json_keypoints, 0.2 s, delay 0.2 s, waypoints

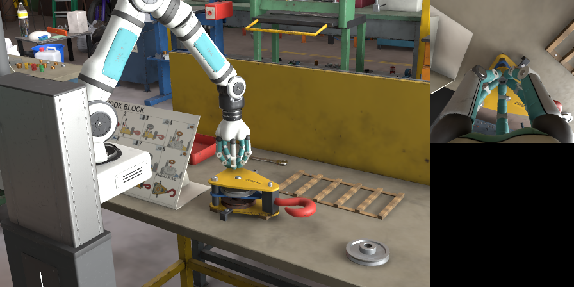R 485 -155 117, 0 0 -100, -33 -94 0, 15, tips 0 -16 146, 16 -4 146, 8 13 146, -9 12 146, -14 -5 145. Base. Camera -907 -1144 833, 74 57 -35, 59 -80 -4
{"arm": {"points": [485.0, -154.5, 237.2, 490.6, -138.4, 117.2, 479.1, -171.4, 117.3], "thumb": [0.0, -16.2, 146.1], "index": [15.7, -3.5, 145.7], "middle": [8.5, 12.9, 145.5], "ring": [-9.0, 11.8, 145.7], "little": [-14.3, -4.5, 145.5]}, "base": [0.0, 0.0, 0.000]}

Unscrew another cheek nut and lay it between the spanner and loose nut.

{"arm": {"points": [485.1, -153.6, 237.6, 480.2, -145.5, 117.5, 490.2, -162.8, 117.6], "thumb": [0.0, -7.5, 141.6], "index": [4.7, -2.5, 139.7], "middle": [2.7, 3.1, 138.9], "ring": [-2.0, 3.8, 139.7], "little": [-4.3, -1.5, 139.4]}, "base": [0.3, 0.6, 0.000]}
